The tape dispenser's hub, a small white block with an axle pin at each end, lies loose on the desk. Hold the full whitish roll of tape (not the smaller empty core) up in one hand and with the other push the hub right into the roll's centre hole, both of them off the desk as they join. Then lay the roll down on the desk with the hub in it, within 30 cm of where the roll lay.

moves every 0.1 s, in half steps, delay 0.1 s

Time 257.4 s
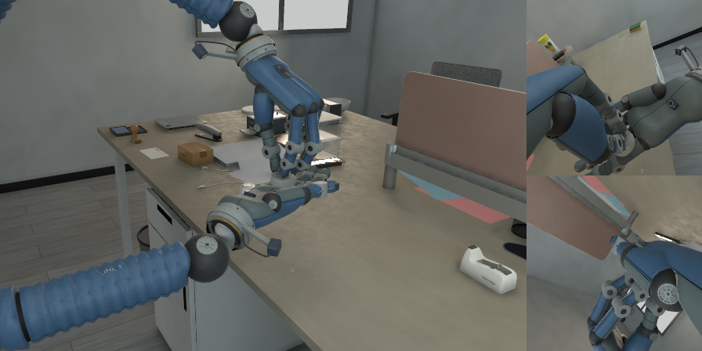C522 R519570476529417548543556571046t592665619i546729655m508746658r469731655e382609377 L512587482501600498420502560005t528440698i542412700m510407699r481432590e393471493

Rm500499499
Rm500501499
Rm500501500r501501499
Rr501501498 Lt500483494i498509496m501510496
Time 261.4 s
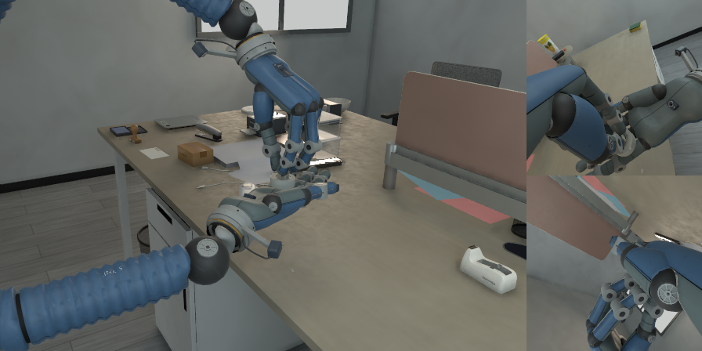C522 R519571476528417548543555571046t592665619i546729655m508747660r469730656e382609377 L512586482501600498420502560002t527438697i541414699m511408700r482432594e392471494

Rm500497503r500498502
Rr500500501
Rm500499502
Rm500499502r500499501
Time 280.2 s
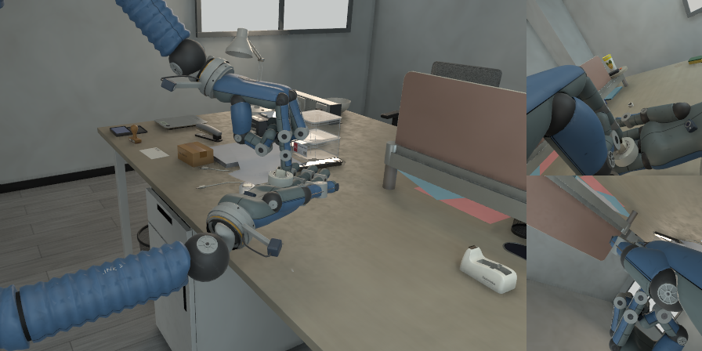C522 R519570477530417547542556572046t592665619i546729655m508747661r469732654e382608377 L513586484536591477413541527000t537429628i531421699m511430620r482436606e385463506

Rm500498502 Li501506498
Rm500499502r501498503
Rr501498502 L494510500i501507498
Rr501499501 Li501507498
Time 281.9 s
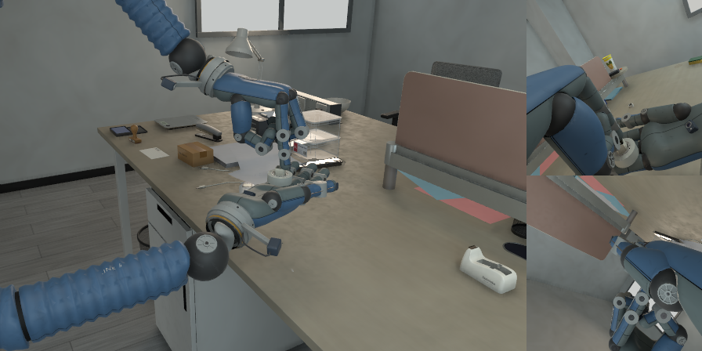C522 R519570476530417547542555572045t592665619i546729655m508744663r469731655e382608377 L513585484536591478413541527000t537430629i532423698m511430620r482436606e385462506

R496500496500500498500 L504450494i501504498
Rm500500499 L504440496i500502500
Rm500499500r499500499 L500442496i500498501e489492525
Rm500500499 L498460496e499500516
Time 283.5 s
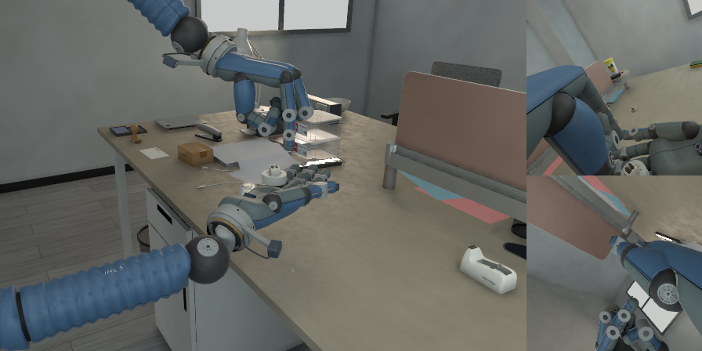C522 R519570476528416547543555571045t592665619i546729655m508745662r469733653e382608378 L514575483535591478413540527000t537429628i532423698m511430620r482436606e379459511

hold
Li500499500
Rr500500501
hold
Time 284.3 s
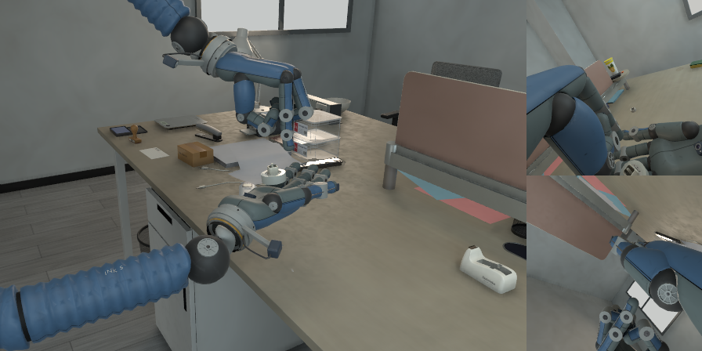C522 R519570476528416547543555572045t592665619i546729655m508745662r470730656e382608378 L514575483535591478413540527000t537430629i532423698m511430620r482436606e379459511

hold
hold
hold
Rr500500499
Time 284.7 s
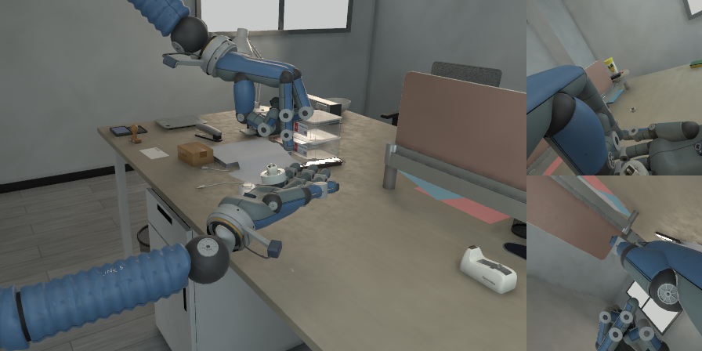C522 R519570476528416547543555572045t592665619i546729655m508745662r470732655e382608378 L514575483535591478413540527000t537430629i532423698m511430620r482436606e379459511

Rr500499500
hold
hold
Rr500501500
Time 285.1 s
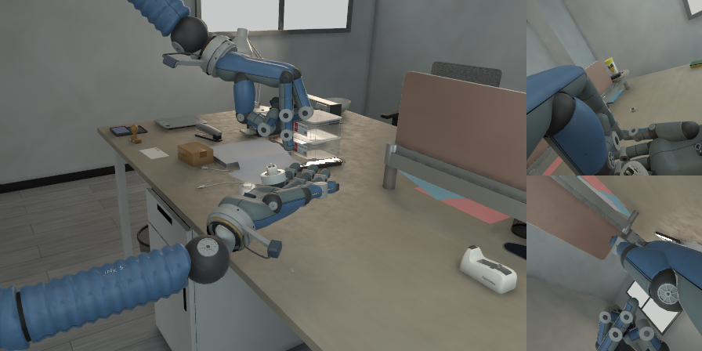C522 R519570476528416547543555571045t592665619i546729655m508745662r470731655e382608378 L514575483535591478413540527000t537430629i532423698m511430620r482436606e379459511

hold
hold
hold
hold
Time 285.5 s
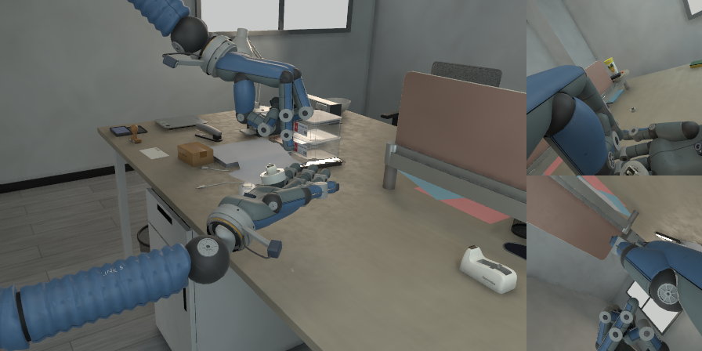C522 R519570476528416547543555571045t592665619i546729655m508745662r470732655e382608378 L514575483535591478413540527000t537430629i532423698m511430620r482436606e379459511

hold
Rr500501499
hold
R498496496500500502500r500501499
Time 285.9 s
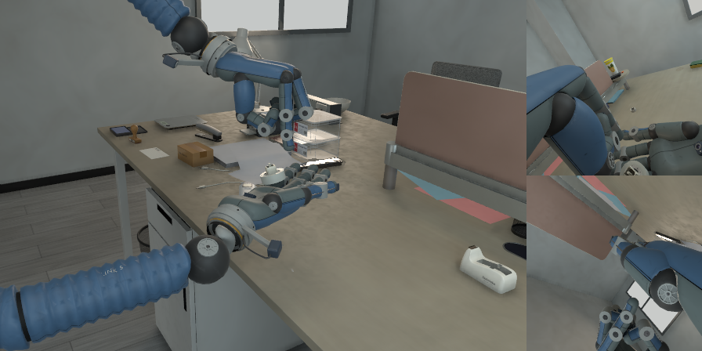C522 R519570476528416547543555571045t592665619i546729655m508745662r470732655e382608378 L514575483535591478413540527000t537430629i532423698m511430620r482436606e379459511

R504500492504500510500r500498501
R511506487511500517500r500498501
R517510485515500523500r500499501
R517512485515500525500
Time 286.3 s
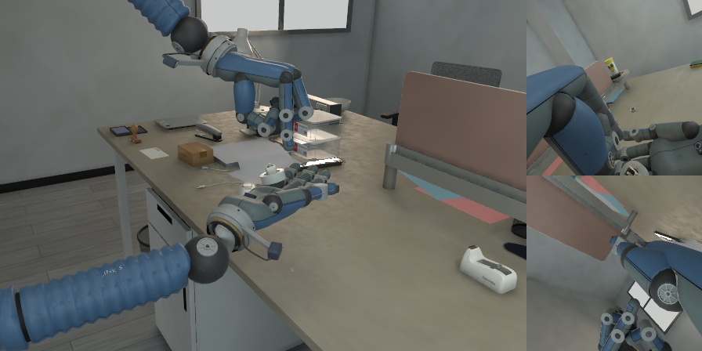C522 R520571475532417545541555573045t592665619i546729655m508745662r470731655e382609377 L514575483535591478413540527000t537430629i532423698m511430620r482436606e379459511

R515510487513500521500
R510506490511500517500
R506504492
hold
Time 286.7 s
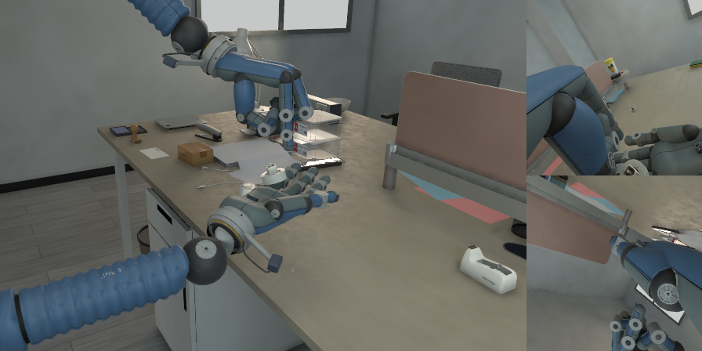C522 R524574473543418539534554577045t592665619i546729655m508745662r470731655e381610378 L514575483535591478413540527000t537430629i532423698m511430620r482436606e379459511

hold
R496494496
hold
hold
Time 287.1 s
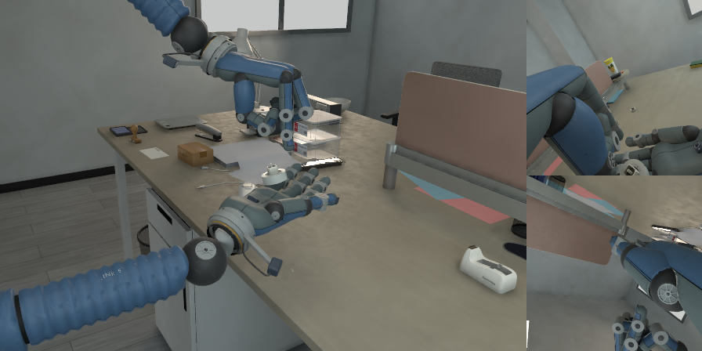C522 R525574473544419538533554578045t592665619i546729655m508745662r470731655e381610378 L514575483535591478413540527000t537430629i532423698m511430620r482436606e379459511

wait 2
L486490501506504502500
L474484505510510506500
L460484510516514507500
L451494514518516509500
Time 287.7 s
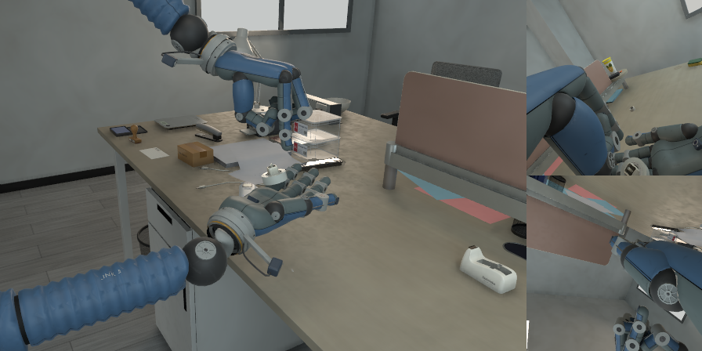C522 R525574473544419538533554578045t592665619i546729655m508745662r470731655e381610377 L513574483534592480413539530000t537430629i532423698m511430620r482436606e378458513

L449504514518518507500
L453510512516516507500
L466506508512510505500
L478504503
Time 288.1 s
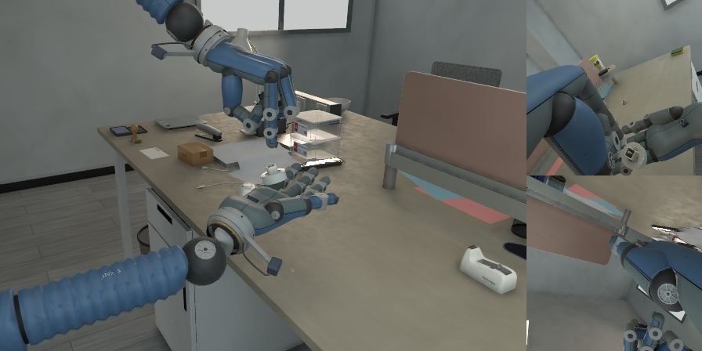C522 R525574473544419538533554578045t592665619i546729655m508745662r470731655e381610377 L505575486528595487415531542000t537430629i532423698m511430620r482436606e373456523

L490500498502502502500
hold
hold
hold
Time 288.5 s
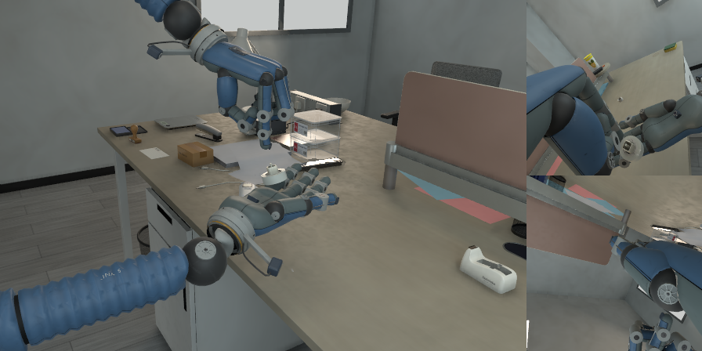C522 R525574472544419538533554578045t592665619i546729655m508745662r470731655e381610378 L503575487527596489415529544000t537430629i532423698m511430620r482436606e372455524

hold
Lt500499503i499494502m500500501
Lt498502527i498472506m499498518
Lt494528560i498445507m498483550
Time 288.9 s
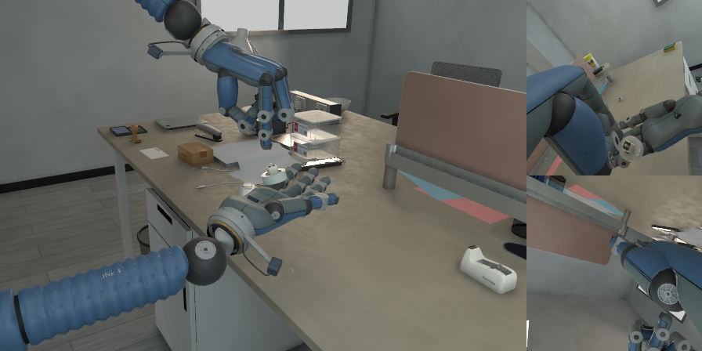C522 R525574473544419538533554578045t592665619i546729655m508745662r470731655e381610378 L503575487526596489415529545000t537430631i531420699m511430621r482436606e372455524

Lt491572562i507433502m499439571
Lt493577536i508445497m501409555
L496496498t497552507i504464493m502425524
Lt499523497i506481495
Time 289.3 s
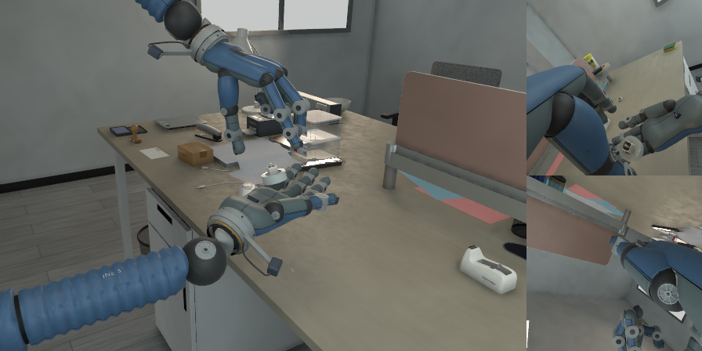C522 R525574473544419538533554578045t592665619i546729655m508745662r470731655e381610378 L503575487526596489415528545127t528503699i537346702m510354700r482436606e372456524

Lt499510498m501489499
Li504493498
hold
hold
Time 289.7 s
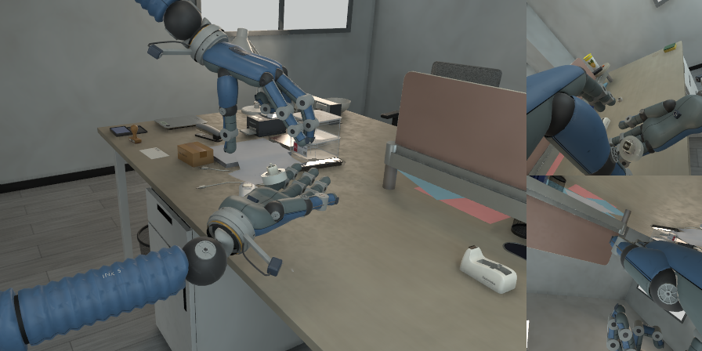C522 R525574473544419538533554578045t592665619i546729655m508745662r470731655e381610377 L503575487526596489415529545154t527517696i542334699m511333699r482436606e372455524

L496500498t500489502i500508501m500508500
L496502498i500512501m500512500
L498504496t500485501i500513500m500512500
L498504496t500489499i500510499m500512500
L498506496t500491499i500511500m500512500
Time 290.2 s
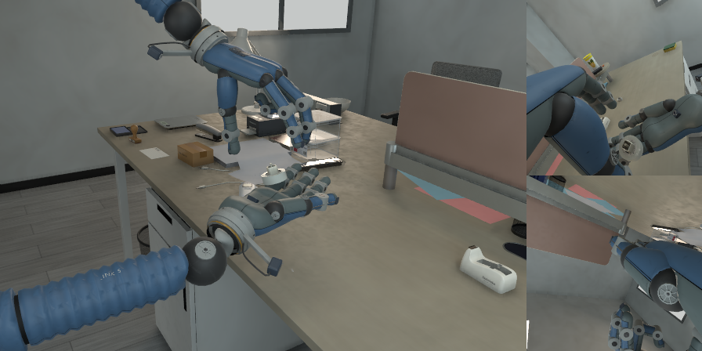C522 R525574473544419538533554578045t592665619i546729655m508745662r470731655e381610377 L503576487526596489415528545134t527505699i541346700m511344699r482436606e372456524

L498506498t500489500i500513500m500512500
L498506498t500486500i500513500m500512500
L500504498t500487500i500512500m500512500
L500504496t500490500i500512500m500512500
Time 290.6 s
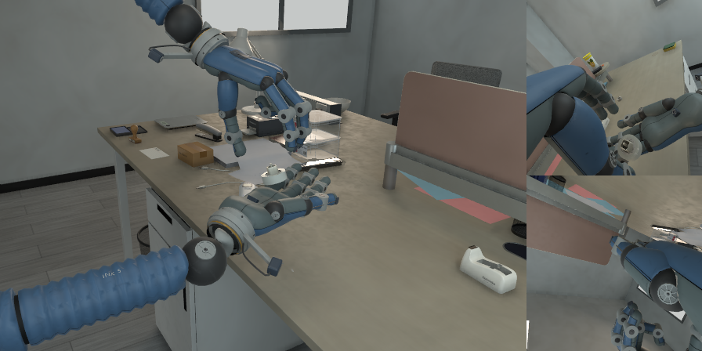C522 R525574473544419538533554578045t592665619i546729655m508745662r470731655e381610377 L503577487526596489415528545102t527489698i541362700m511360699r482436606e373456524

L498504496t500490500i500512500m500512500
L498504496t500490500i500505500m500511500
L498504496i500505500m500505500
L498504498t500498500m500503500
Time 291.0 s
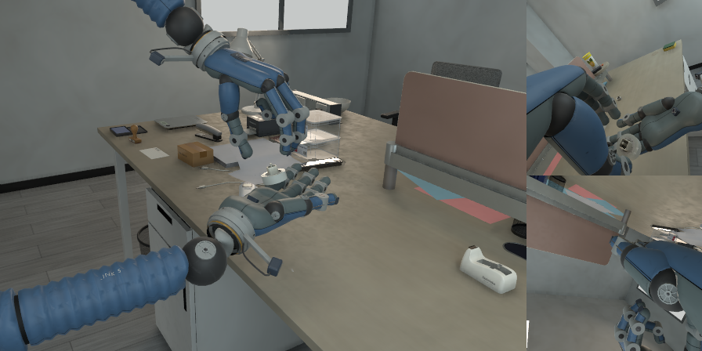C522 R525574473544419538533554578045t592665619i546729655m508745662r470731655e381610377 L504579486526596489415528545074t527476698i541376700m511375699r482436606e374457524

L498504498t500502500i501500500m501500500
L498504498t500497500i500502500m500504500r500500499
L498506496t500498500i500501500m500501500r500500501
L498506496t500496500i500503500m500502500r500500499
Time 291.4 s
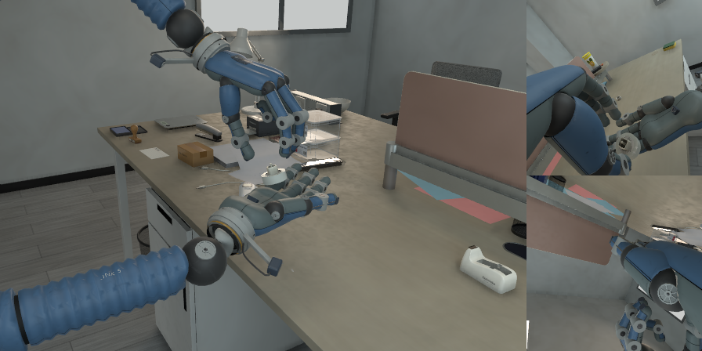C522 R525574473544419538533554578045t592665619i546729655m508745662r470731655e381610377 L504580486526596489415528545070t527474698i542378700m511378699r482436606e375457524

L498506496t499500500i500499500m500499500r500500501
L498504498i500499500
L500504498t500501500i500499500
L500504498
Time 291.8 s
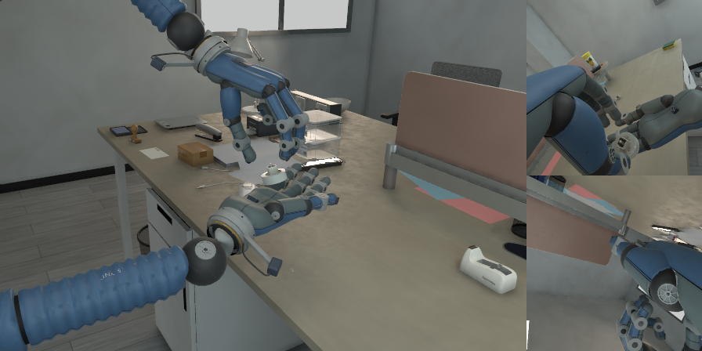C522 R525574473544419538533554578045t592665619i546729655m508745662r470731655e381610377 L504581486526596489415529545066t526471698i542379700m511379699r482436607e376458523

L498506496
L498506496
L498504496
L498504498
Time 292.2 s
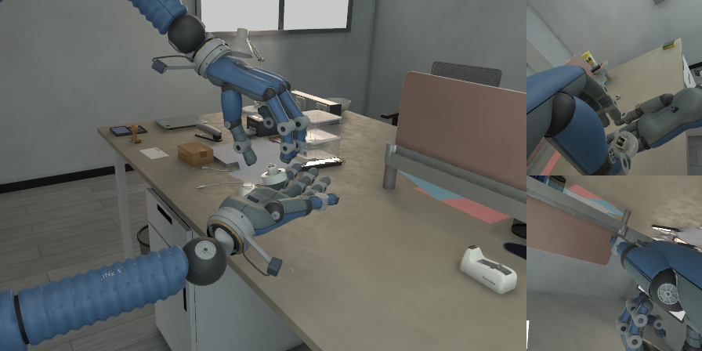C522 R525574473544419538533554578045t592665619i546729655m508745662r470731655e381610377 L505583486526596489415528545067t526472698i542379700m511379699r482436607e377458522

L498504498
L498504498
L498504496
L498502496
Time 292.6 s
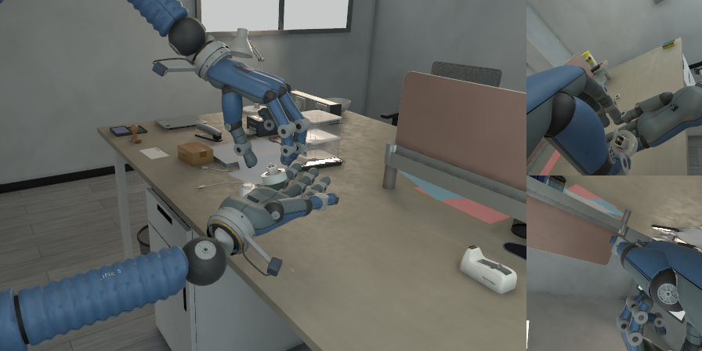C522 R525574473544419538533554578045t592665619i546729655m508745662r470731655e381610377 L505584486526596489415528544067t526472698i542379700m511379699r482436607e378459521

hold
hold
hold
L498504496
L500512496t500499500
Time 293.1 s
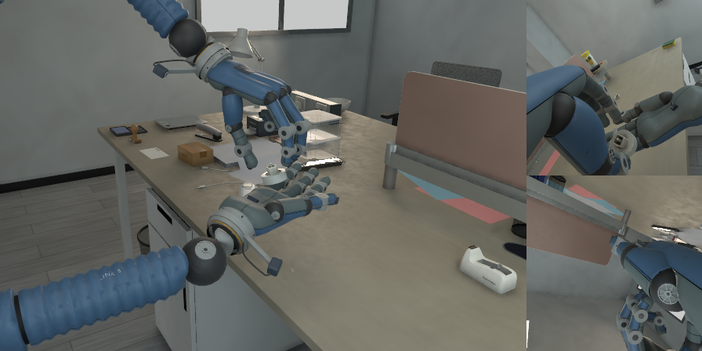C522 R525574473544419538533554578045t592665619i546729655m508745662r470731655e381610377 L505584486526596489415529544067t526472698i542379700m511379699r482436607e379459521

L502520496498500498500t500496500i500502500m500502500r500500498
L504522496t500498500i500503500r500500499
L502522496t500497500i500501500
L502520496t500499500i500502500m500502500r500500501
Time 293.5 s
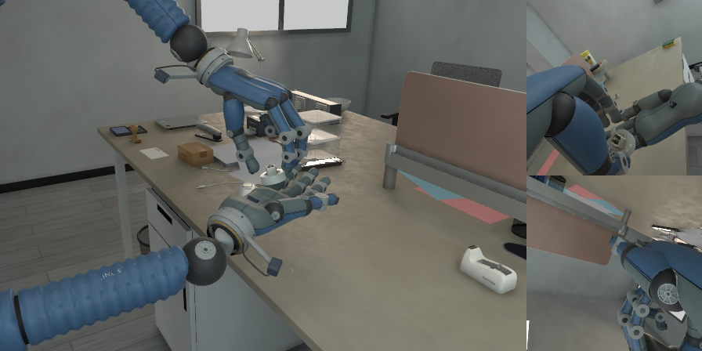C522 R525574473544419538533554578045t592665619i546729655m508745662r470731655e381610377 L506588485527596488415529544063t527469698i542380700m511380699r482436606e381460519

L502520496t500497500m500501500r500499500
L502516496498500498500t500501500i500499500m500499500r500500501
L500510496t499500500i500501500m500501500
Li500501500m500501500
